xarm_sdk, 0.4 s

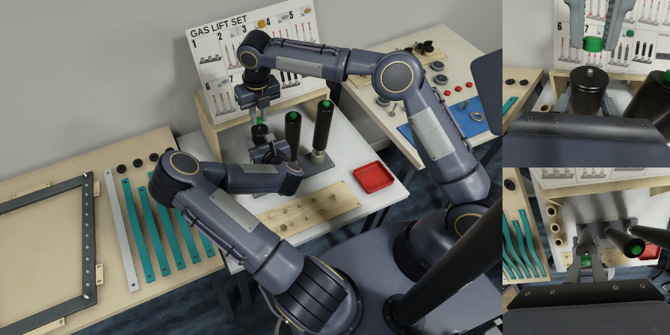R 550 92 335, 0 0 -100, 0 -100 0, 19. L 565 90 235, 95 -4 -29, -5 -100 0, 50. Base. Camera -94 349 1051, 56 -19 -81, -39 -92 -5
right.set_servo_cartesian([549.6, 91.5, 334.6, 179.8, 0.1, -0.2])
right.set_gripper_position(147)
left.set_servo_cartesian([564.8, 90.1, 234.6, 179.8, -72.8, -2.5])
left.set_gripper_position(384)
base.move(0.0, 0.0, 0.0)

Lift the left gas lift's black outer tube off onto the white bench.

right.set_servo_cartesian([548.8, 90.4, 334.9, 179.9, 0.0, -0.2])
right.set_gripper_position(0)
left.set_servo_cartesian([564.9, 90.4, 232.7, 179.8, -72.7, -2.5])
left.set_gripper_position(306)
base.move(0.0, -0.2, 0.0)
